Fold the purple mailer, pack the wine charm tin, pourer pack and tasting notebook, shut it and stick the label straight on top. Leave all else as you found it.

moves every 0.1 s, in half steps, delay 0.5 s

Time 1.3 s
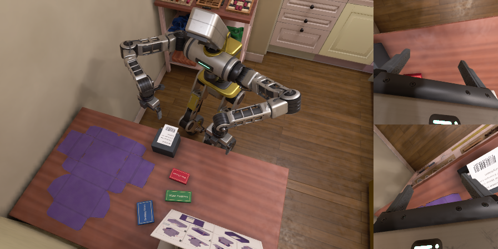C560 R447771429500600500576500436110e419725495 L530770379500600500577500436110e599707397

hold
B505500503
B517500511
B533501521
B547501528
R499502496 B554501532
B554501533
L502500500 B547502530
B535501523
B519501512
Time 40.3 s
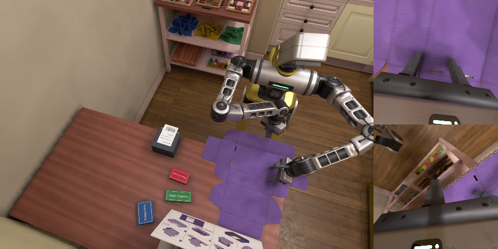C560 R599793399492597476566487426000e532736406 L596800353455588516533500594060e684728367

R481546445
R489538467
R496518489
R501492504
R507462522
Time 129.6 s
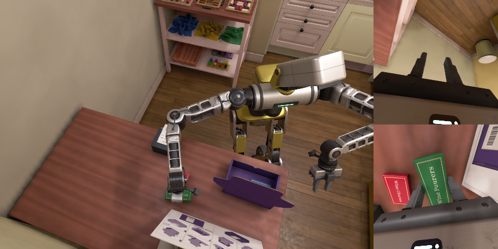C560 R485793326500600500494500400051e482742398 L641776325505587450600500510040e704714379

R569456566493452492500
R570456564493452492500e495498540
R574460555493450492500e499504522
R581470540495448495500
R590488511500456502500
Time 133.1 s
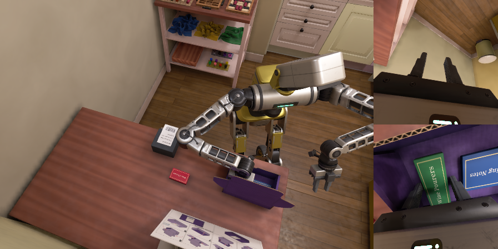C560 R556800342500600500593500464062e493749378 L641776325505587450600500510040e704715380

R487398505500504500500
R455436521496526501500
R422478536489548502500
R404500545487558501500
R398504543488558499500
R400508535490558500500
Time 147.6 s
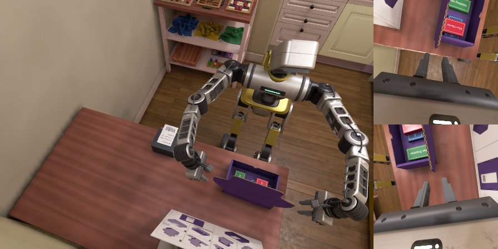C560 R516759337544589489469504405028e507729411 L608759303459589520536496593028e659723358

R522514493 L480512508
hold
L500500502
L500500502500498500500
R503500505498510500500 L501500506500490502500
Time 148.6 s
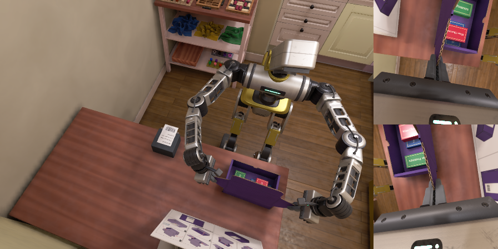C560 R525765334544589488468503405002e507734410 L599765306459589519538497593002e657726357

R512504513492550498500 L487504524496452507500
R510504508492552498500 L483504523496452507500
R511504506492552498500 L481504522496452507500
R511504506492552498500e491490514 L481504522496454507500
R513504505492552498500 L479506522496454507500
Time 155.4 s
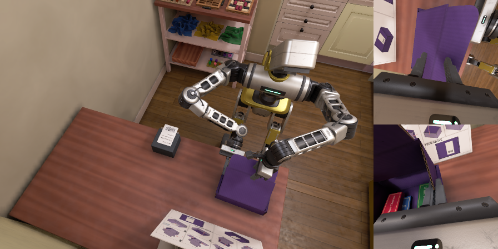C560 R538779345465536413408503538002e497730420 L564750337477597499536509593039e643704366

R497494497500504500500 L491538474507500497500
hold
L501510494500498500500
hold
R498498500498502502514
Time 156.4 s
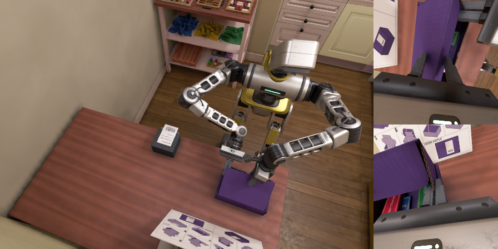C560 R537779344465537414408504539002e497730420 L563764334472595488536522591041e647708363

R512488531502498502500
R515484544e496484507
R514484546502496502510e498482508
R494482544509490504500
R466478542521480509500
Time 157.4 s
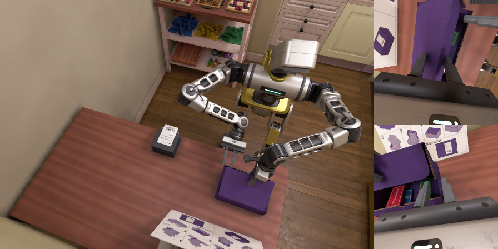C560 R539774355467537413406500535026e494726424 L563765334472595488536522591041e647708363

R433498561513464523500e477574644 L508530512471498512500
R433506565504464528500e491596645 L509532514471498510500e497476514
R437508562500466529500 L509532514471500510503e492484510
R441510563497466530500 L508522512489500504500e492492507
R441508565495464532500e547578623 L507512508513500495500e497496503
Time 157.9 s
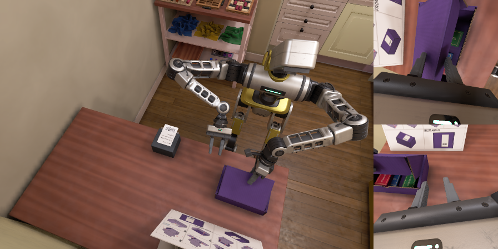C560 R525767367484557419402486510034e481718457 L564769337466589470533541585041e652704365

R440510567495464532500e557550615 L505506505527498490500
R438512566496466530500e560526599 L505506505531498488497
R439508564496466530500e557522576 L505508505531500488510
R441508565497466530500e552528561 L505508505531500488500
R443510565496466530500e547532545 L503508505531500488500
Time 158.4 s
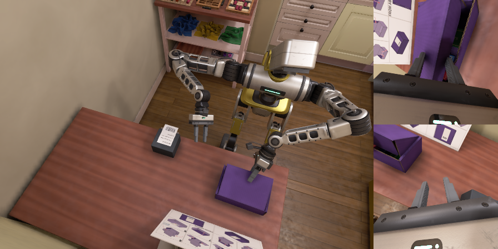C560 R509768384496558419410463478034e481741494 L566776340458576451529562573046e652700367

R440510569496464530500e540536531 L503508507534498487500
R435510572495462532500e533540519 L503514507534500485500
R435510574495460532500e521534507 L505518507536500485500
R437510572495460532500e510524500 L503520507536500485500
R448508558494466527500e503518497 L503526507536500485500
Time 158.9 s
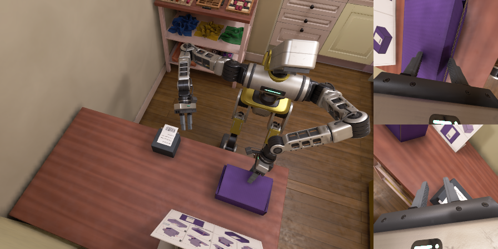C560 R492770402507554416434440455034e497751519 L566777342467590472534539586057e652703366

R462506543496476520500 L503530507534500487500
R479504522499486512500 L503526505522500493495
R492502507 L503530505
R498502498 L503532507507500495500
L505528507507500495476
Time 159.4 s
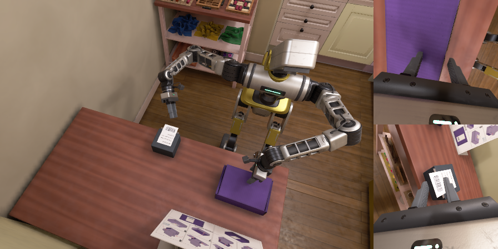C560 R475772422520554418471424443034e505760524 L567778343478598501536507593057e647711362

L506500501507504506500
L508468492504510519500
L512452462500512527500
L517456434497510530500
L518470418499510531500
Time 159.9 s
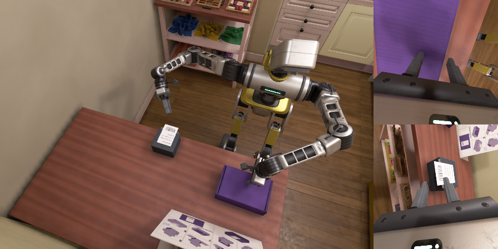C560 R470773428525554420485420442034e504761523 L567780343482597514536493593053e643716361

L519474412499510531500
L516478428499508524500
L511484449498506518500
L506492473498504510500
hold
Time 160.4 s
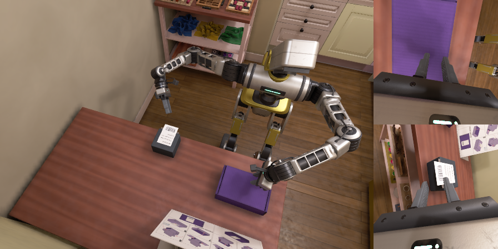C560 R470773428525554420485420441034e504761523 L569772336467593517544499590028e651718359

hold
L500500500
R500502498 L500500502
R505522487494502499500 L488510528497494493500e511482505
R510542472486504499500 L475522558492486488500e519468506
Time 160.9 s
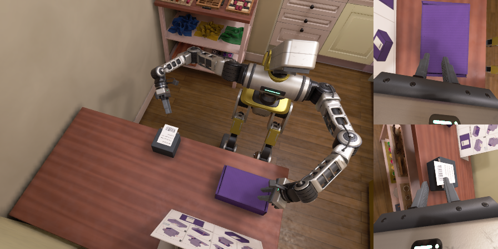C560 R470773428524554420485420441034e504761523 L573767319450585519549509587028e653724357

R512544466484504499500 L469528577491482486500e514462509
R510532463490504498500 L471530578491480484500
R509518461496502499500 L476528564493484486500
R509510461 L481528547496488491500
R509506461 L490528526
R506504462 L498528510500498498500
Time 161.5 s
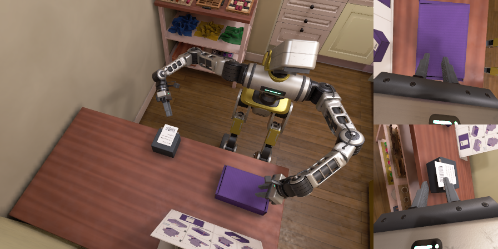C560 R471777425524550417484418445034e505763523 L570769325453587515545510589028e655721358

R503504476 L500520500
R502502492
hold
L500508500
hold
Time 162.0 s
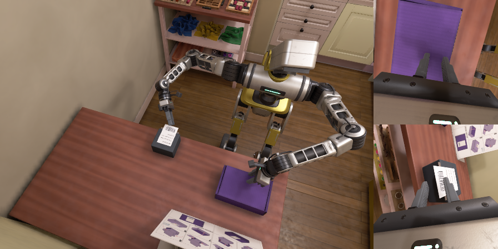C560 R473782414523546414483415450034e502764520 L564777340461592504535511593028e653715360

L500512500
L500514500
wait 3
R491494541e525518516 L507488495503500503500
R488486575500498502500 L516466491507500506540
R517482553502494511500 L540466478508502510540
R550484505506486520466 L559484464512502511525
R573486465510482527500 L571506454514500511500
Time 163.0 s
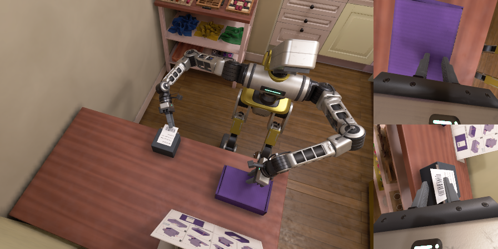C560 R474783411523546414483415450034e501763519 L565779340461592504534510593028e653715360

R582486444510480529500e470472487 L571512456512500511500
R585486439510480529500e458468476 L568514460510502510500
R583486438510480531500e448460464 L561518462510502508500
R583486438510480531500e441454452 L540528474
R583486438508480528500e436448437 L519536488
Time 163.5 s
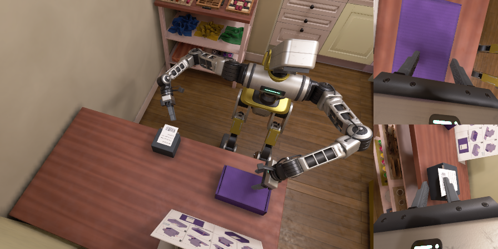C560 R478780421523549416491415448034e507765524 L572774336456589511535506594070e662718359

R583488438508482528500e433438414 L507526497
R583486438510482529500
R585486441510480529500 L500500500
R583486440508480528500
R585494441508480530500e477408352
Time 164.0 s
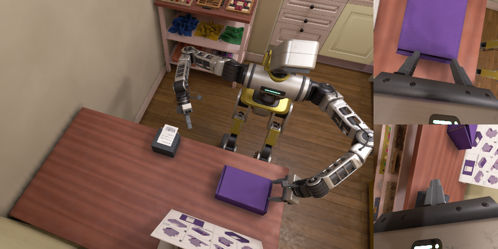C560 R500776405522564426525423441000e495755516 L589778326449584519535500594070e674726359

R587498441507480532500e500404340
R586506445506482536500e521416337
R589516448504484536500
R589520450502482537500
R589522450504482538500
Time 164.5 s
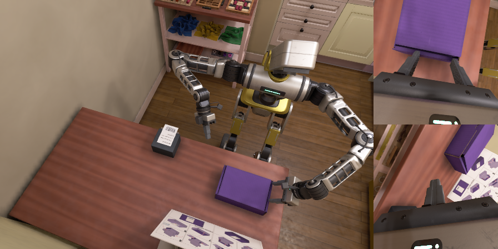C560 R523773388515575436555440442000e479736486 L589782325449584519535500594070e674728359

R588524452504482538500e604458361
R588524452502482539500
R581524448502482537500
R569524448503484533500
R536522448502490521500
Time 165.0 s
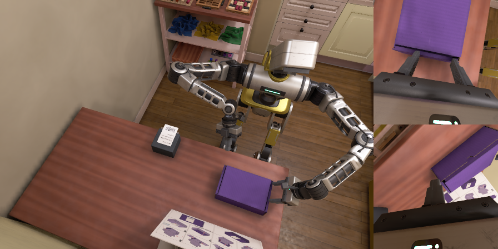C560 R546775373499581441580465451000e486715443 L589782325449584519535500594070e674728359

R506518456
R492510472
hold
hold
hold
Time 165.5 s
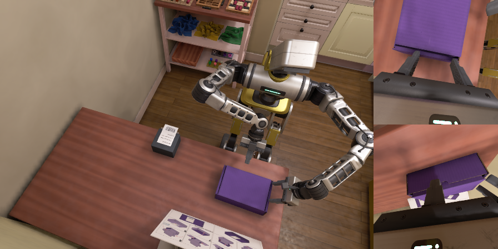C560 R567782359480579442593497464000e516709412 L589782325449584519535500594070e674728359

R497500493 L500512500
R495500487 L500522500
R491500484 L500528500
R491500484 L500532500
R495496487 L502534500500500498500
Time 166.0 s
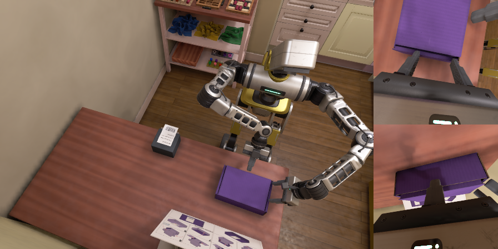C560 R568784353478579442594500465000e519711409 L589782325449584519535500594070e674728359

R498488491 L502534500
R496480489
R494474489
R494472489
R498472491
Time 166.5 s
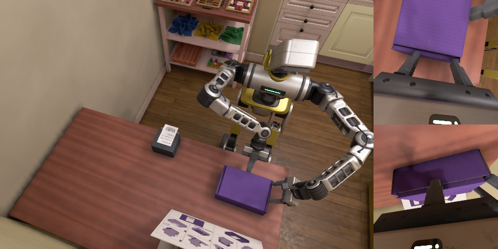C560 R567784351478579442594500465000e518712409 L589783326448583519535501594070e674729359

R496472491
R496474489
hold
R499496496
hold
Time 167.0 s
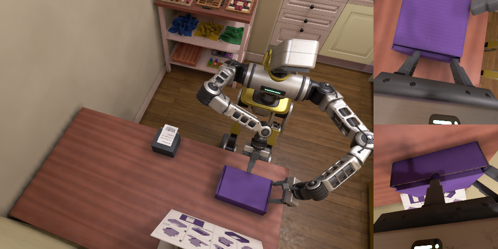C560 R566778349478579442594500465000e517710410 L589783326447582520535500594070e674730359

hold
hold
hold
R499504494
hold
R499504494
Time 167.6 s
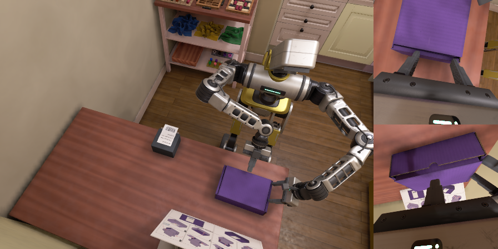C560 R566773348478578442594500465000e517707412 L589783326447582520535500594070e674730359

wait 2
R525518506511500496500 L502536500
R548534513520500494500 L502540500
R549546509518500494500 L502542500
R535550499514500493500 L502544500
R515534489509500496500
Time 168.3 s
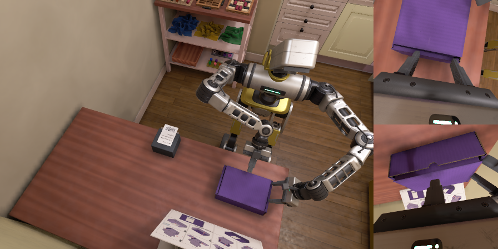C560 R566773347478578442594500465000e517708412 L589783326447582520535500594070e674730359

R500514482
R492504480
R492504480
R492502482
hold
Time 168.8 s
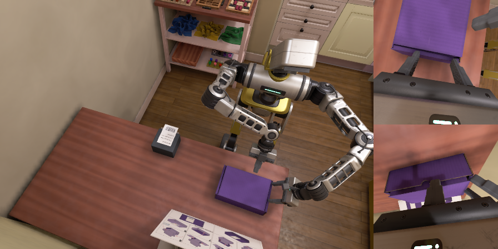C560 R575782349482586452594500465000e523712406 L589783326446582520535500594070e674730359

hold
hold
R493502484
R492500482
R492498482
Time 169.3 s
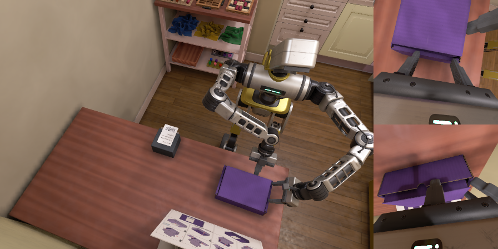C560 R575783347483587454594500465000e524714405 L589783326446582520535500594070e674730359

R493498486
R492492488
R494484489
R494478489
R494480489
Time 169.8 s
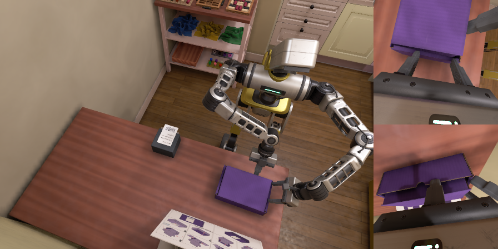C560 R575783346483587454594500465000e524714405 L589783326446582520535500594070e674730359

R494488490
hold
hold
R496502491
R496500491
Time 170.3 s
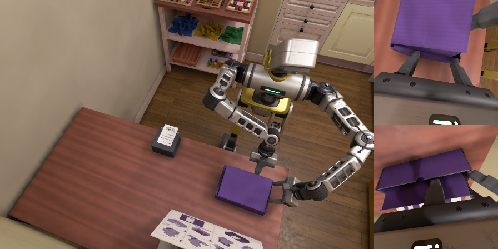C560 R574779344483587454594500465000e524713406 L589783326446582520535500594070e674730359

R494492489 L502542500
R493480484 L502540500
R490466479 L502538500
R489456475 L502536500
R488454471 L502534500
R486456468
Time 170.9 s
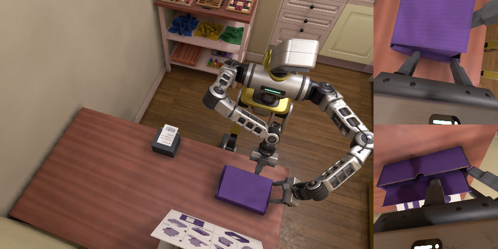C560 R574777344483587454594500465000e524712406 L589783326446582520535500594070e674730359

R485460464 L502532500
R484462462
R484466460
R484472460
R488484471
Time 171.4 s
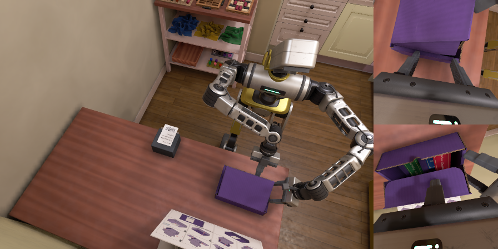C560 R572767340483587454594500465000e524709407 L589783326447582520535500594070e674730359

L500532500
hold
hold
hold
R503490513498500502500e497480512
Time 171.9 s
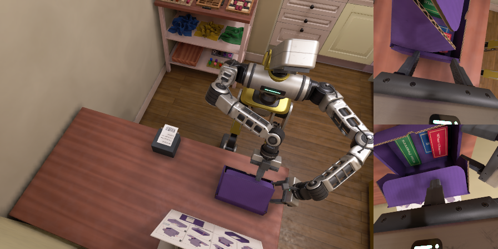C560 R569757331483587453594500465000e527708407 L589783325447582519535500594070e674730359

R509474535496500501500
R515474554493500503500
R516486567493500503500
R514504575491500504500
R512524574491500504500
R505556554491502504500
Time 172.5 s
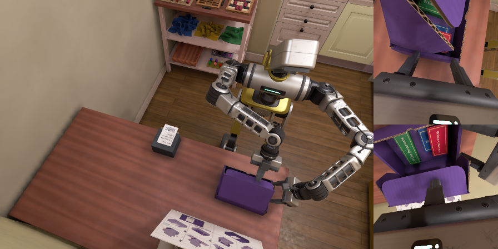C560 R569756332482586452594500465000e527706408 L589783325447582520535500594070e674730359

R498576528491502502500
R498558510
hold
hold
hold
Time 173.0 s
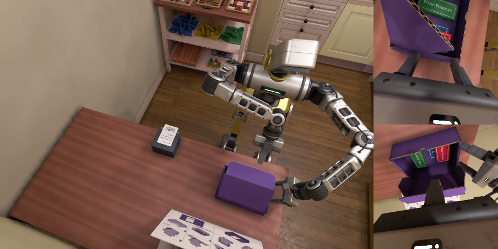C560 R573754351480581445594500466000e522699415 L589783325447582519535500594070e674730359

hold
R490528473
R479556446504500499500
R475568435
R477566438504498499500
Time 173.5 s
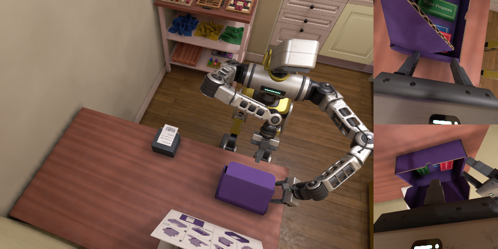C560 R573764355478579442594500465000e521701413 L589783325447582519535500594070e674730359

R479566444507498497500
R481566449509500496500
R482564453511500496500
R483562455511500496500
R489556467
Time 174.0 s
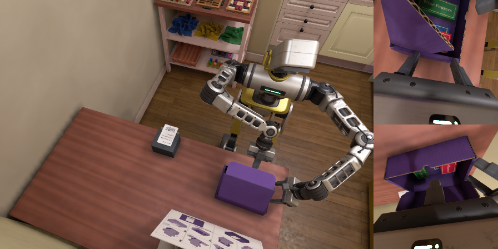C560 R569775345479580444594500465000e521707410 L589783325447582519535500594070e674730359

R493546478502500498500
R494534489
R497524493
R498514498
hold
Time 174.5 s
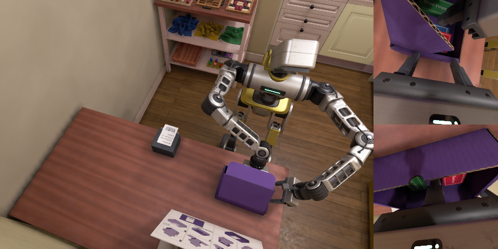C560 R565791332481585451594500465000e523720404 L589783325447582520535500594070e674730359

R489514495
R479514493500500500500
R469514493
R466514495
hold
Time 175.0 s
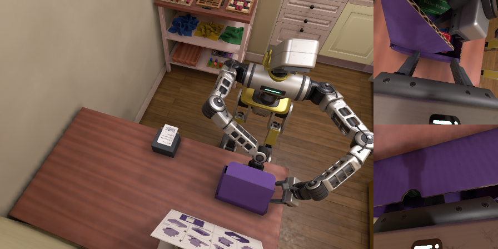C560 R564796331482585451594500465000e524725402 L589783325447583519535500594070e674730359

R486512499502500502500
R493496505500500502500
R496482509498502502500
R501480506
hold
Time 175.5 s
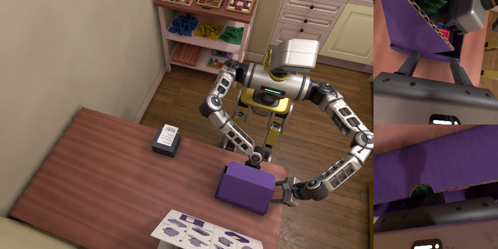C560 R560796330482585450594499466000e521725403 L589783325447582519535500594070e674730359

hold
hold
R508468520497500503500e500466510
R519436545493500505500
R523420556491500504500
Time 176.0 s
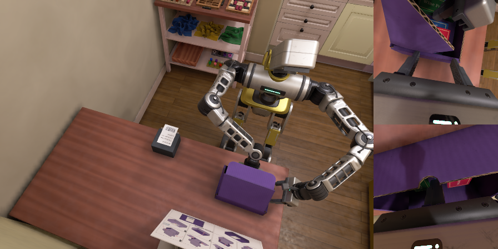C560 R559793332481584449594500465000e519722405 L589783325447582519535500594070e674730359

R519422553491500502500
R516416547
R514410538
R512404529504500499500
R508402520506500499500
R498406498507500497500
